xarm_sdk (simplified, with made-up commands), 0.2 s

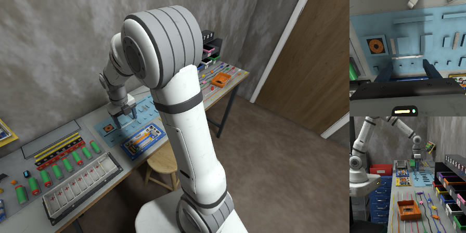R 506 152 36, 0 0 -100, 39 -92 0, 77. Camera -2 120 557, 63 -26 -73, -38 -92 0
arm.set_servo_cartesian([506.3, 152.3, 36.5, -180.0, 0.1, 23.1])
arm.set_gripper_position(594)

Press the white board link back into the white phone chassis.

arm.set_servo_cartesian([511.6, 154.5, 24.3, -180.0, -0.1, 23.1])
